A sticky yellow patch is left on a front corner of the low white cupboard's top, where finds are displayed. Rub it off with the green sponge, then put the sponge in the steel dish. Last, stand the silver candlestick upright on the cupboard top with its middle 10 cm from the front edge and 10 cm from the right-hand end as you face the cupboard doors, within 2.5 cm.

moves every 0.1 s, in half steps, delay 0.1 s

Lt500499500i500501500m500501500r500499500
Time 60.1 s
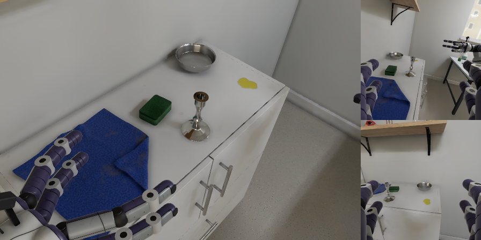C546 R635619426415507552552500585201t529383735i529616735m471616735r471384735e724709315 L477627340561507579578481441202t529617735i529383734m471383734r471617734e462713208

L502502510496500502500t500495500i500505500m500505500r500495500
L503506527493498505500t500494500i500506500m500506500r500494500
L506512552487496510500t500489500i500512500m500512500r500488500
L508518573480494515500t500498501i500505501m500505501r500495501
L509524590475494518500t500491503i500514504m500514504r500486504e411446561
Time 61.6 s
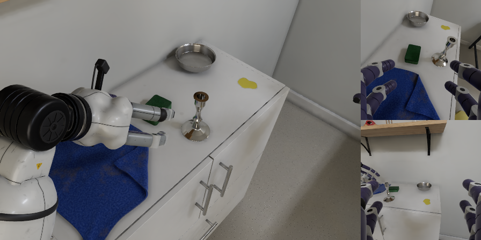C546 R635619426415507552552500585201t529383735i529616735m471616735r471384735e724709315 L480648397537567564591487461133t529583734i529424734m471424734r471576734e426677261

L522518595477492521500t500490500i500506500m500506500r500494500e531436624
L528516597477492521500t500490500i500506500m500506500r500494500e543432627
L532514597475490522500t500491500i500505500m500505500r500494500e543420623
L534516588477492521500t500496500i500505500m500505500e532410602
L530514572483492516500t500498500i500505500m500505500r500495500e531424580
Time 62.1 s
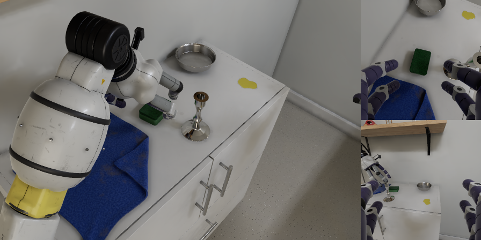C546 R635619426415507552552500585201t529383735i529616735m471616735r471384735e724709315 L486654421520586546595495469109t529567734i529432734m471432734r471567734e435658295

L523514551491494510500t500493500i500512500m500512500r500489500
L515514528498498505500t500498500i500502500m500502500r500497500
L505508511i500497500m500497500r500503500
hold
hold
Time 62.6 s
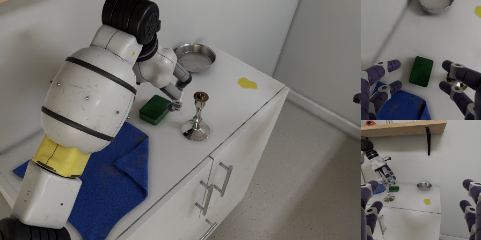C546 R635619426415507552552500585201t529383735i529616735m471616735r471384735e724709315 L490657431512591539596499472102t529564734i529437734m471437734r471563734e441646308

hold
R500500500
Li500501500m500501500r500499500
L502510505t500499500
L505520511i500502500m500502500r500498500
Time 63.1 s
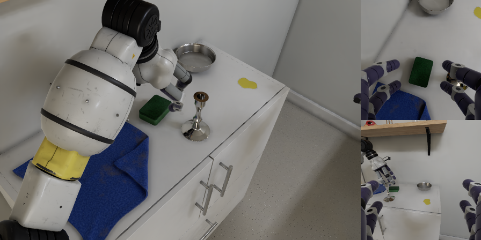C546 R635619426415507552552500585201t529383735i529616735m471616735r471384735e724709315 L490657431512591541596500472104t529565734i529436734m471436734r471565734e441647307

L510536517t500497500i500504500m500504500r500496500
L510544522t500498500i500502500m500502500r500498500
L508542518t500497500i500504500m500504500r500496500
L505534515t500497500e513520499
L501522508t500488500i500512500m500512500r500488500e508516499
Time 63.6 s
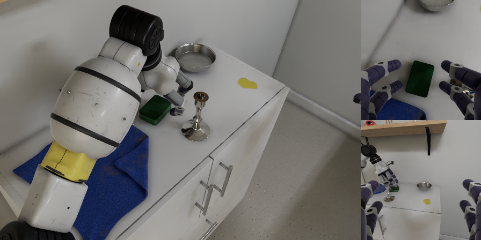C546 R635619426415507552552500585201t529383735i529616735m471616735r471384735e724709315 L492667435512591540596499472096t529561734i529439734m471439734r471561734e443650308

L502512504t500488500i500512500m500512500r500488500
L500508500t500488500i500512500m500512500r500488500
L500504500t500488500i500512500m500512500r500488500
L500504500t500488500i500512500m500512500r500488500
Lt500488500i500512500m500512500r500488500
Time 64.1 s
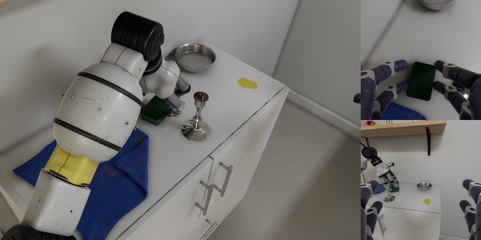C546 R635619426415507552552500585201t529383735i529616735m471616735r471384735e724709315 L493670436512591541596500472059t529542734i529457734m471457734r471543734e444652307

Lt500499500i500505500m500506500r500494500
L500502500t500495499i500507498m500509498r500491498
Lt500498500i500502500m500503499r500497499
Lt500496501i500503501m500501500r500495500
Lt500497499i500504499m500507498r500493498
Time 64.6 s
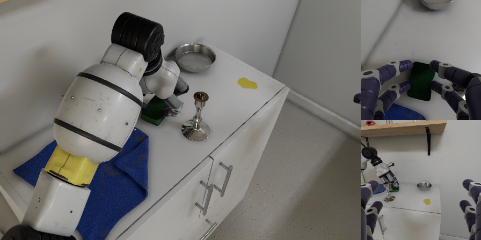C546 R635619426415507552552500585201t529383735i529616735m471616735r471384735e724709315 L493670436512591541596500472040t529533734i529467734m471463734r471537734e444652307

Lt500487495i500520493m500523493r500477493
Lt500499500i500501500m500501500r500499500
Lt500496500i500506499m500508498r500491498
Lt500505502i500493503m500499501r500501501
Lt500496499i500506499m500511497r500489497
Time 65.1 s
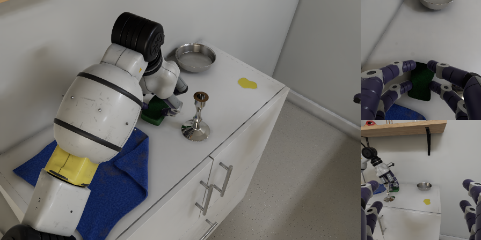C546 R635619426415507552552500585201t529383735i529616735m471616735r471384735e724709315 L493670436512591540596500472024t529526733i529477732m471466734r471533734e444652307

Lt500505502i500493503m500504501r500498501
Li500493502r500497501
Lm500504501
Lt500501500r500495499
L499496503m500506499r500494499
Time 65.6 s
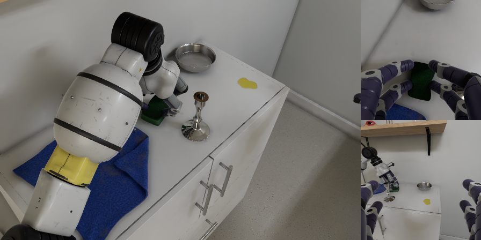C546 R635619426415507552552500585201t529383735i529616735m471616735r471384735e724709315 L493670436512591540596500472036t529531735i529470734m471466736r471534736e444652307

L498480505m500507499r500493498
L500466520m500507498r500493498
L507464551m500507498r500493498
L526474574r500493498
L558488573r500492498e565468559
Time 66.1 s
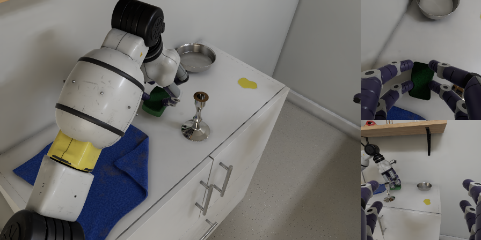C546 R634619425415507552552500585201t529383735i529616735m471616735r471384735e724709315 L493664444513591540596499472036t529531735i529469735m471468735r471533735e447647312

L585494559m500507498e574482553
L602496547r500493498e570488546
L605496539e565488539
L609498533m500507497r500493497e566490536
L612494531e570488535
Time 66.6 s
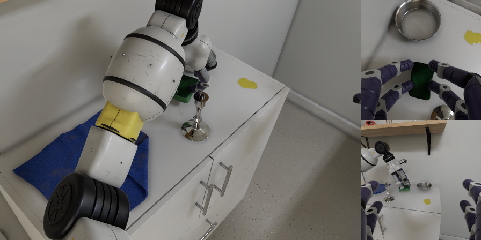C546 R634619426415507552552500585201t529383735i529616735m471616735r471384735e724709315 L517663458513591539596499472036t529531735i529469735m471469735r471531735e465639326

L612496531e574488533
L610498530503502501500e575484530
L609498533e576480528
L608496536m500505499e580476528
L609502535r500495499e583476525
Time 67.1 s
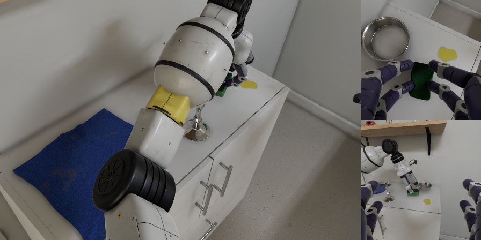C546 R635619426415507552552500585201t529383735i529616735m471616735r471384735e724709315 L546662466512591539596499471036t529531735i529469735m471470734r471530734e486633336

L608506536e583476520
L596512534m500505499e579478515
L584518531e570484511
L565530524
L545534517
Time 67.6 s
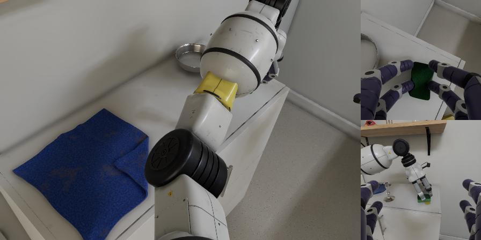C546 R635619426415507552552500585201t529383735i529616735m471616735r471384735e724709315 L571666475512592538596499471036t529531735i529469735m471469735r471531734e509624342

L524532509e501510497
L511524504e484506498
L503514501r500495499
Lm500506498
hold
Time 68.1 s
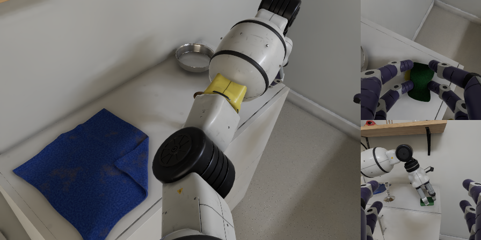C546 R635619425415507552552500585201t529383735i529616735m471616735r471384735e724709315 L575671477511591540596501471036t529531735i529469735m471469735r471531734e513623342

hold
hold
hold
hold
L509508516
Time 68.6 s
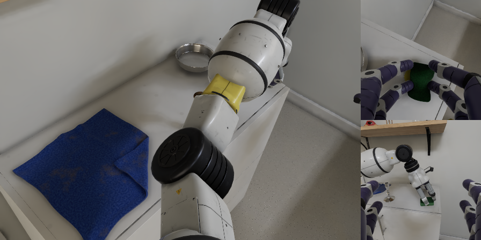C546 R635619425415507552552500585201t529383735i529616735m471616735r471384735e724709315 L575671477512591540596500471036t529531735i529469735m471469734r471531734e513624342

L513508525
L505506507
L492504482m500506499
L482506469
L484508470
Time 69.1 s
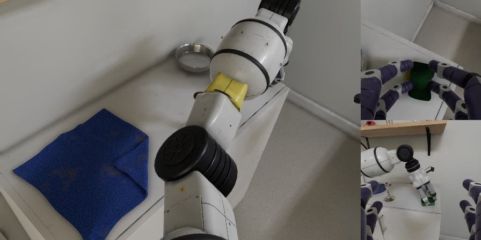C546 R635619425415507552552500585201t529383735i529616735m471616735r471384735e724709315 L575671477512591540596500471036t529531735i529469735m471469734r471531735e514622342

L497508493
L508508518m500507499
L519506533
L517500534
L510480517
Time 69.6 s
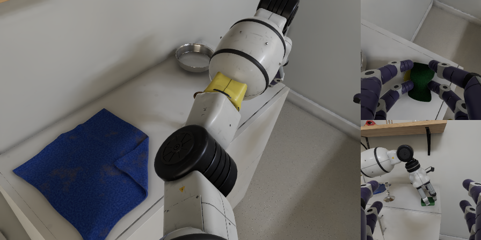C546 R635619426415507552552500585201t529383735i529616735m471616735r471384735e724709315 L576671479513591539596499471036t529531735i529469735m471469735r471531735e514622342

L496458502
L472458501r500494498
L451470508
L449502509
L459524507r500494498e479520496
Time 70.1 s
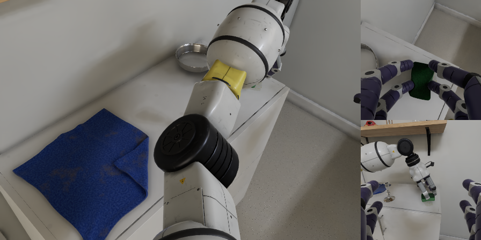C546 R635619426415507552552500585201t529383735i529616735m471616735r471384735e724709315 L570663481512591540596500471036t529531735i529469735m471470735r471531735e514616343

L479540503e491530495
L497544497r500494498
L495530485
L490512476
L495508493m500506498
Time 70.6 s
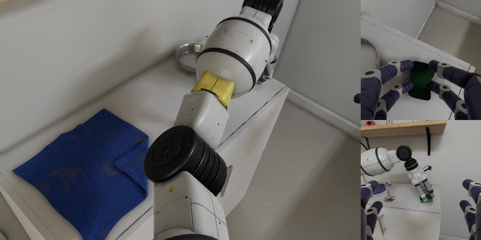C546 R635619425415507552552500585201t529383735i529616735m471616735r471384735e724709315 L566671480512590541596500471036t529531735i529469735m471470735r471531734e509622342

L508510518
L519506533m500505498
L518504531
L504504509r500494499
L492504482
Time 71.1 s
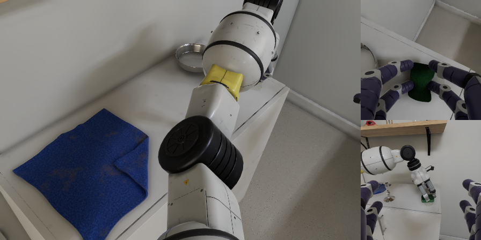C546 R635619425415507552552500585201t529383735i529616735m471616735r471384735e724709315 L568671484513591539596499471036t529531735i529469735m471469734r471531734e516617343

L492504462
L502506451r500493499
L521506458e475542489
L536508473m500506499
L545508498
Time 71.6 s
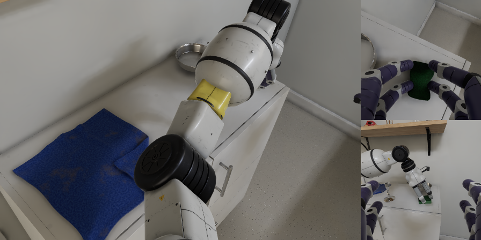C546 R635619425415507552552500585201t529383735i529616735m471616735r471384735e724709315 L570671475512590542596500471036t529531735i529469735m471468734r471530735e505627340

L543506518
L529504535m500508499
L510504543r500496499
L485504540
L466504528m500508498
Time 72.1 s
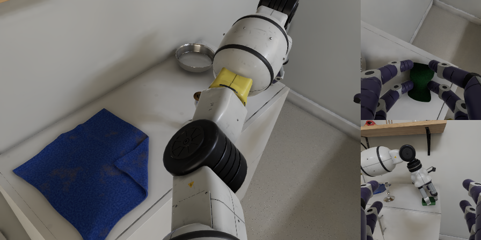C546 R635619425415507552552500585201t529383735i529616735m471616735r471384735e724709315 L576671481512591539596499471036t529531735i529469735m471469735r471531735e518619343

L455504507
L455506487504500500500
L470506467m500505499e435558487
R500500500 L490506457r500492498
L514506461m500504499
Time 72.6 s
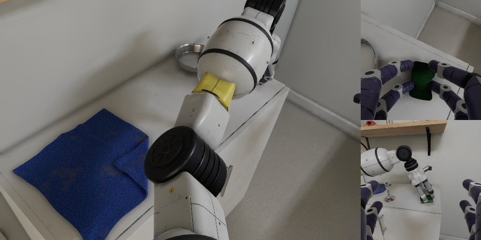C546 R635619426415507552552500585201t529383735i529616735m471616735r471384735e724709315 L568671479512590541596500471036t529531735i529469735m471470735r471533735e509623342

L532508473
L543508494r500492497
L544506516
L531504535m500508498
L512504543r500496499
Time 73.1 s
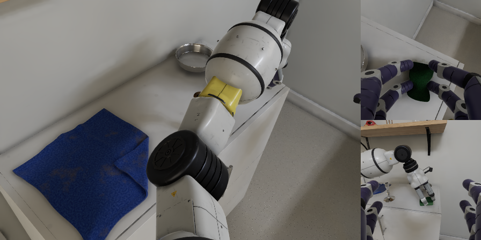C546 R635619425415507552552500585201t529383735i529616735m471616735r471384735e724709315 L576672476512591540596500471036t529531735i529469735m471467735r471529733e510625341

L489504540m500508498
L472504532
L474504520r500495499
hold
Lr500493499
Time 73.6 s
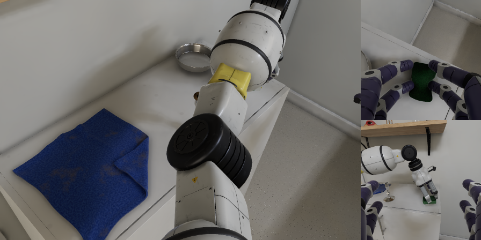C546 R635619425415507552552500585201t529383735i529616735m471616735r471384735e724709315 L573671484513591539596499471036t529531735i529469735m471470734r471532734e519615343

hold
Lm500505499r500492499
hold
Lr500491498
L496506500m500504499r500491498
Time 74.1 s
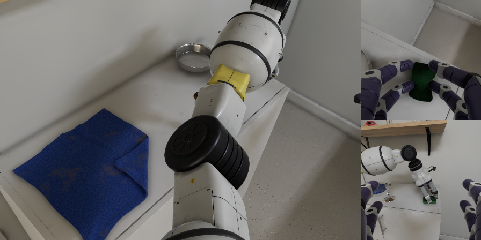C546 R635619425415507552552500585201t529383735i529616735m471616735r471384735e724709315 L573671484513591540596500471036t529531735i529469735m471470734r471533735e518616343

L482506493r500490498
L464506483
L465506470e441548489
L483506457r500490497e449552488
L510506458m500504499r500491497
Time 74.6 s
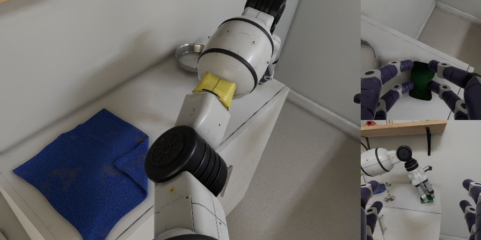C546 R635619425415507552552500586201t529383735i529616735m471616735r471384735e724709315 L567671479512590541596500471036t529531735i529469735m471469734r471531735e510622342

L530508469m500505499
L542508490
L544506511m500508499r500494498
L533504531r500496499
L519504542m500509498
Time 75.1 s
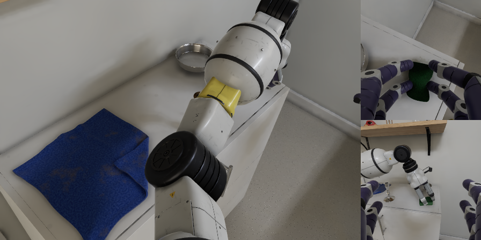C546 R635619425415507552552500585201t529383735i529616735m471616735r471384735e724709315 L575672476512591540596500471036t529531735i529469735m471466735r471527733e510626341

L494504540m500509498r500497499
L471504533m500509498
L456504515r500496499
L453502497r500494499
L451482498506494499500
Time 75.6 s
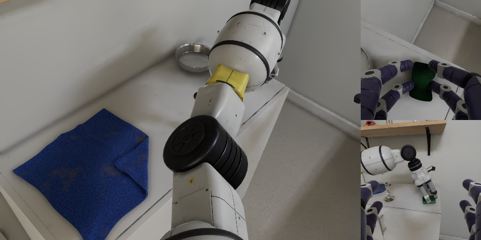C546 R635619425415507552552500585201t529383735i529616735m471616735r471384735e724709315 L571671483512591539596500471036t529531735i529469735m471471734r471533735e518616343

L452456510505486498500e469500498
L442444523505480498500r500492499
L433448527508474499500m500505498r500492498
L424452531510472498500
L430456529510474498500
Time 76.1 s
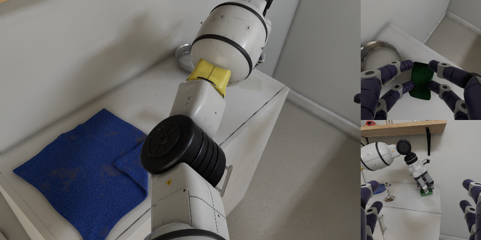C546 R635619425415507552552500585201t529383735i529616735m471616735r471384735e724709315 L555660487507588546599499487036t529531735i529469735m471470734r471531735e508616343

L443468525508478499500m500505499
L460486518504484500500
L477498512m500504499
L493500505503498501500
hold
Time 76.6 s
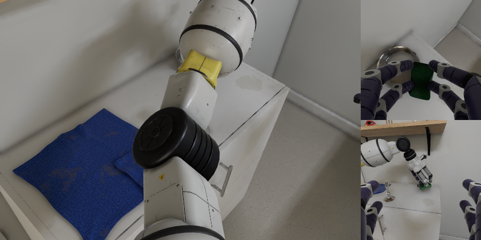C546 R635619426415507552552500585201t529383735i529616735m471616735r471384735e724709315 L543654493501586550600497502036t529531735i529469735m471469735r471530735e504612343

hold
Lm500505498
hold
L500498500r500494498
L493496503500496500500
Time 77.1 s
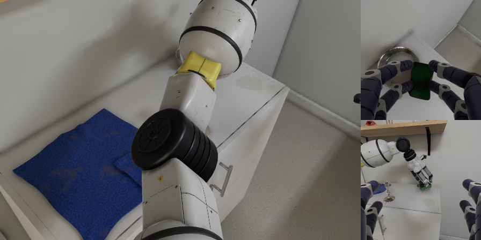C546 R635619425415507552552500585201t529383735i529616735m471616735r471384735e724709315 L543654493501586551600498502036t529531735i529469735m471469734r471530735e504613343

L482492508503490501500
L465496515504482500500
L453504523504474500500e502482499
L445510529506470499500e511480504
L443510529507468501500r500495498e513476501
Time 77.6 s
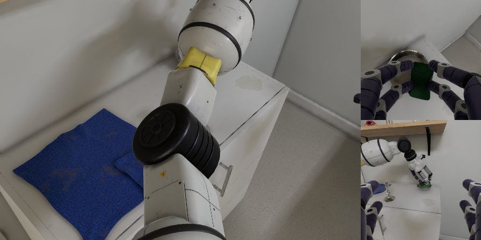C546 R635619426415507552552500585201t529383735i529616735m471616735r471384735e724709315 L534654497493585553598497518036t529531735i529469735m471469734r471530734e504610343

L450516524507472501500e512478501
L459528520507478501500e512492503
L480538513505490502500
L493542505
L498538501
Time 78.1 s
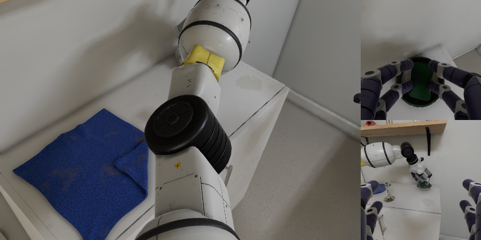C546 R635619425415507552552500585201t529383735i529616735m471616735r471384735e724708314 L524661502483583554593496536036t529531735i529469735m471469734r471530734e509606344

L500526500t500505500i500495500m500500499r500500499
L502512499500500500500t500512500i500488500m500491499r500509499
Lt500504500i500496500m500497499r500503499
L503496501t500511500i500488500m500487499r500513499
L500492500t500505500i500495500m500492500r500509500
